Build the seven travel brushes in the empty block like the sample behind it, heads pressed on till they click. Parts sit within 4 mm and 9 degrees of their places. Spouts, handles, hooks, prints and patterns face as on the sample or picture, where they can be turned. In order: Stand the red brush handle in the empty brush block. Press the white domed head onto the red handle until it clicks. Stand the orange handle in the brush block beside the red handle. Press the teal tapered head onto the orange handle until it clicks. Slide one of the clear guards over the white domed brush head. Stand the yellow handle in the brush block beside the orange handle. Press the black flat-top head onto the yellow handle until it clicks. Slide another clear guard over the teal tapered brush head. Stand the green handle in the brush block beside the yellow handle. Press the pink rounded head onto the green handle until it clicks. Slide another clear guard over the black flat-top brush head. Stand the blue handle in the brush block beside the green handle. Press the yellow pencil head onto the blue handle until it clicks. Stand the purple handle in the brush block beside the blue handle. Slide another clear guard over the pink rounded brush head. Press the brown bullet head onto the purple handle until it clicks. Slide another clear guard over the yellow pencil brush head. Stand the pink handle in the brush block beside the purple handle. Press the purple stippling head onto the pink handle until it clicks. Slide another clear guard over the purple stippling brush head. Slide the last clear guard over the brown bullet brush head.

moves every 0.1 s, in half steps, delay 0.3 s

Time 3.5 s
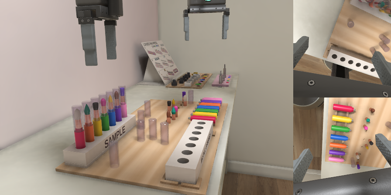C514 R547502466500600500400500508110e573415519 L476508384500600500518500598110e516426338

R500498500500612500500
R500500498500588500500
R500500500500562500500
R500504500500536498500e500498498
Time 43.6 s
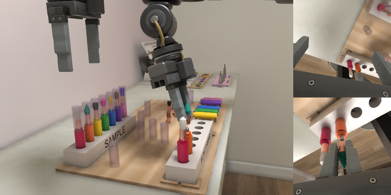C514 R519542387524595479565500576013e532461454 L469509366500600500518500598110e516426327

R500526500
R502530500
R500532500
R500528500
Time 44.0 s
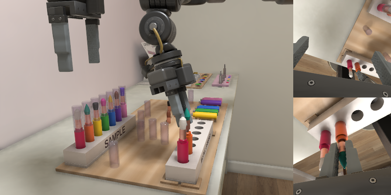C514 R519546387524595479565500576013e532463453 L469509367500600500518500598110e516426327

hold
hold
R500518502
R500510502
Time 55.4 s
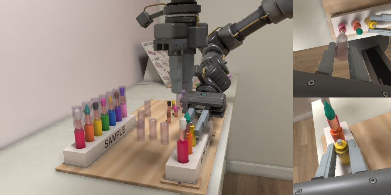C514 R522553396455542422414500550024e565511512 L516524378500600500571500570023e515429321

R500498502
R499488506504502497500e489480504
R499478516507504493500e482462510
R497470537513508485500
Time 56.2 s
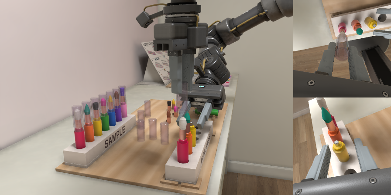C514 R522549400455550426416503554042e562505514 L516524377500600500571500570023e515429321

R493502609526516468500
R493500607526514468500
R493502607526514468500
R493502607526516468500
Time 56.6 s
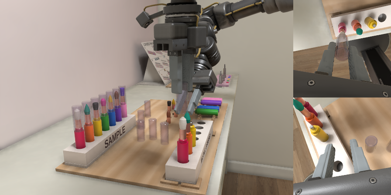C514 R521547419460569440423510563028e559486521 L516524378500600500571500570023e515429321

R495502609528516468500
R495502609528516468500
R493502607526516468500e497442496
R493502607526516468500e495452493
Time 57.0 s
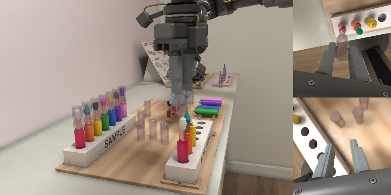C514 R519548439471585456432513572028e560471525 L516524377500600500571500570023e515429321

R493500606526514468500e492460491
R495500607526514468500e489468486
R495500607526516468500e484470481
R495500607526516468500e478472474
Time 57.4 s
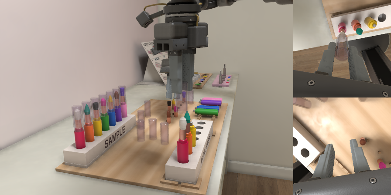C514 R518548460486596475443513581028e560460526 L516524377500600500571500570023e515429322

R495502605527514470500e473484469
R494504603527514470500e468488462
R495510599527514470500e459488449
R496532584525514471500e451504436
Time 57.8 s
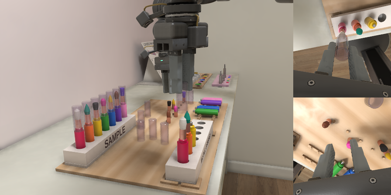C514 R517548481505600491454510588028e558455523 L516524378500600500571500570023e515429322

R496550562522512475500
R499554535515508483500
R499542516
hold
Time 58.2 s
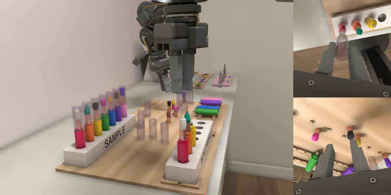C514 R516551499524597506464503593028e551453514 L516524378500600500571500570023e515429322

R502508500
L502498500
hold
hold
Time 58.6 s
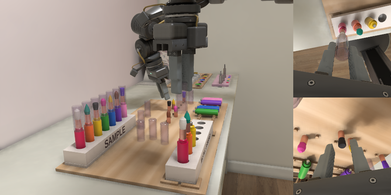C514 R516558502529595510466500594028e546459507 L515524378500600500571500570023e515429321

hold
R502508502 L502504500498500500500
R504518501 L502508500
R509540502 L502522500
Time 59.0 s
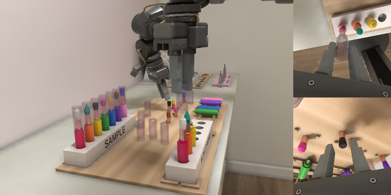C514 R516559502529595510466500594028e546459508 L515524377500600500571500570023e515429321

R511554504 L500536502
R511552504502500500500 L500552500e488532513
R506534501502500500472 L500558500
R502516500 L500554500
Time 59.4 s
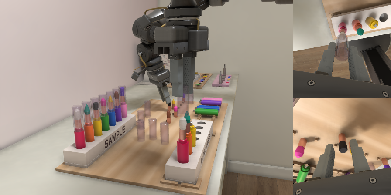C514 R517563502529595510466500594028e546462508 L516527377500600499571500570023e515430322

L500546500
L500534500
L502524500
L502514500
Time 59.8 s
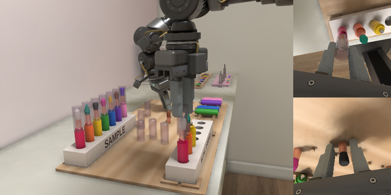C514 R518570502529595511466500594019e545467507 L516537378500600499571500570023e512437324

L500512500500500500510
R500494500
R500484498
R498458492500504500500
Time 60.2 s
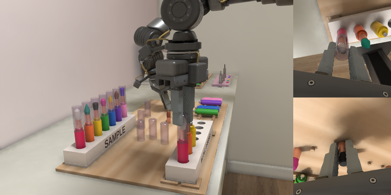C514 R518570502529595511466500594013e545467507 L516541378500600500571501570023e511441325

R501432484500508500500 L500496500
R502410459498514500500 L502486500
R505404436500518500500e500424492 L502474498
R505412411500522498500e493426477 L499454496
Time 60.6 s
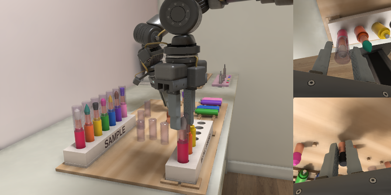C514 R518565502529595510468500595013e546465508 L515542378500600499571500570033e511442325

R504424397500524498500e486432460 L498442492
R506450387500526498500e484460458 L493452477
R507470380500526500500e479484455 L486472462
R506488376500526500500e476496452 L478490439
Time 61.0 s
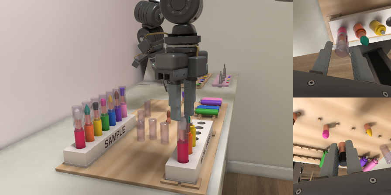C514 R519547489530595507480500598013e546451507 L516536377500600500571500570033e512438324

R504496375498528500500e475498446 L471496424
R504500375498528498500e474506442 L469500414
R505500374498528500500e477512445 L468500413
R505500374500528500500 L472500422
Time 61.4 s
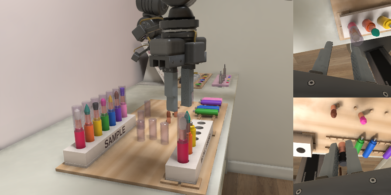C514 R520542465531595502497499600013e542446498 L513531369500600500571500570033e514433316

R506500376500528500500 L476500433
R504500377500528500500 L485498456
R506500376498526500500 L491500473
R506500376498526500500 L496500491
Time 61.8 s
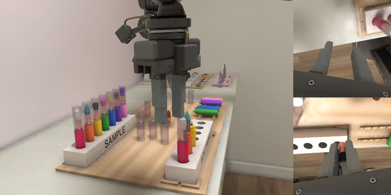C514 R521542441531595496516499599013e538448487 L507531353500600500571500570033e518434301

R504500379498526500500
R505500385500528500500
R505500395500526500500
R503500422500522500500
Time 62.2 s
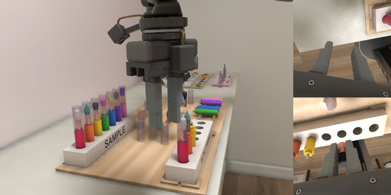C514 R522542417530595490533500594013e534452474 L505531348500600500571500570033e520435295

R502500451498516500500
R502500479498510500500
R501500496
hold
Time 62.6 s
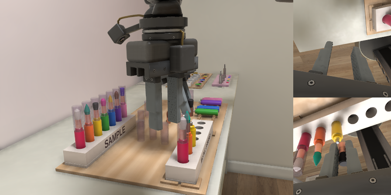C514 R522542399528595486548499588013e532456461 L505531348500600500571500570033e519435295

hold
hold
R500502500
R500504500
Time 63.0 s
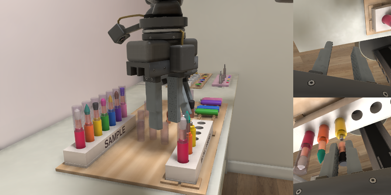C514 R522542397527595484550500586013e532457460 L505531348500600500571500570033e519435295

R500512500
R500518500
R500522500
R500524500
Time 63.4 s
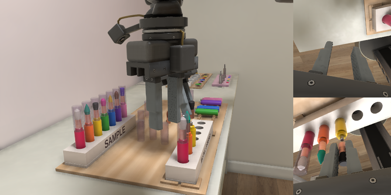C514 R522542397527595484550500586013e532458460 L505531348500600500571500570033e519435295

R500526502
R500534502
R500534502
R500536502
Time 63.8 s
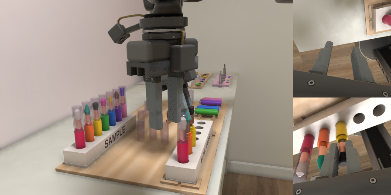C514 R522546397527595484550500586013e532460459 L505531348500600500571500570033e519435295

hold
R500528502
R500520502
R500510502
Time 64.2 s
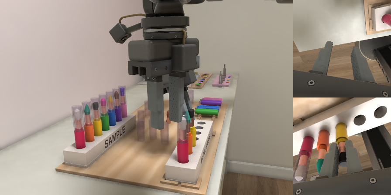C514 R522547397528595483550500586013e532461459 L505531348500600500571501570033e519435295

R500500502e498490502
R500492502
R502490500
R502492500
R502496500
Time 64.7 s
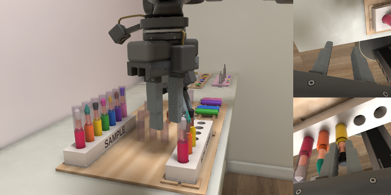C514 R522547397528595484550500586013e532461459 L505531348500600500571500570033e519435295

hold
hold
R500506500
R500510500500500500514
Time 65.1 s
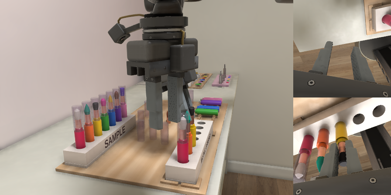C514 R522546397527595484550500586013e532459459 L505531348500600500571500570033e520435295

hold
hold
hold
hold
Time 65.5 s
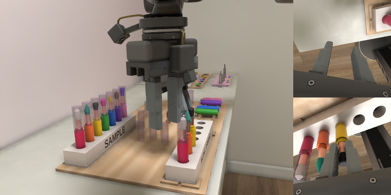C514 R522547397527595484550500586013e532460459 L505531348500600500571500570033e519435295

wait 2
R500492500
R500482500
R500458500
R502440502
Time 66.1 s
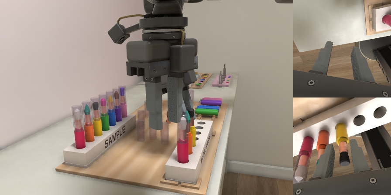C514 R522547397527595484550500586027e532460459 L505531348500600500571500570033e519435295

R502438508
R506454519500498498505 L500498502
R511482543497496496500 L501490506
R520506567497494496500 L501482516500502500500e501480516
